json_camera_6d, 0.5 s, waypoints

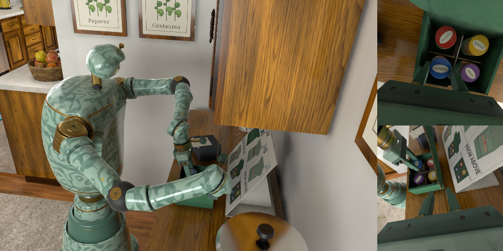R 87 218 1089, 5 29 95, 99 10 -9, 30. L 6 196 1322, 22 87 43, -14 47 -87, 48. Base. Camera 859, 4 -88 -47
{"right": {"position": [0.087, 0.218, 1.089], "rotation": [0.122, -0.950, 0.286, 0.991, 0.100, -0.088], "gripper": 0.030}, "left": {"position": [0.006, 0.196, 1.322], "rotation": [0.965, -0.135, -0.226, -0.138, 0.469, -0.872], "gripper": 0.048}, "base": [0.000, 0.000, 0.000]}

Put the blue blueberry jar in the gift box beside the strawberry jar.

{"right": {"position": [0.086, 0.217, 1.089], "rotation": [0.126, -0.949, 0.288, 0.990, 0.104, -0.093], "gripper": 0.030}, "left": {"position": [0.006, 0.212, 1.330], "rotation": [0.965, -0.138, -0.222, -0.133, 0.472, -0.871], "gripper": 0.063}, "base": [0.000, 0.000, 0.001]}
